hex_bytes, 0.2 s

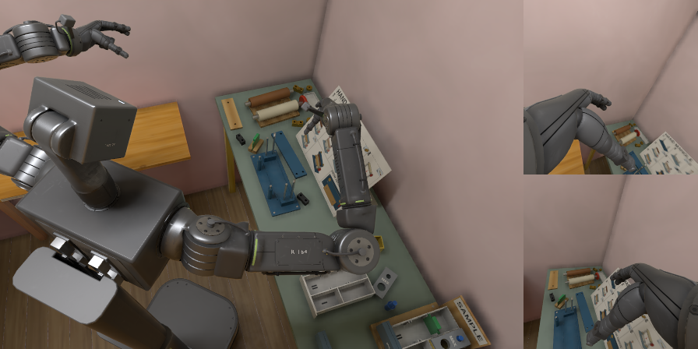R 172 731 675, -35 90 25, 44 -8 90, 81, tips 13 -11 103, 20 89 104, 5 90 105, -9 34 56, -18 32 50. L -326 559 760, 84 51 15, 18 0 -98, 81, tips 13 11 103, 20 -89 104, 5 -89 105, -9 -34 56, -18 -32 51. Base. Camera 2050, 3 83 55, 100 -3 0

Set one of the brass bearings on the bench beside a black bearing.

7FB7F57FA80080080000080080080080080080080080080080080080080080080080280E7FB80080080000080080080080080080080080080080080080080080080083F81D7CA
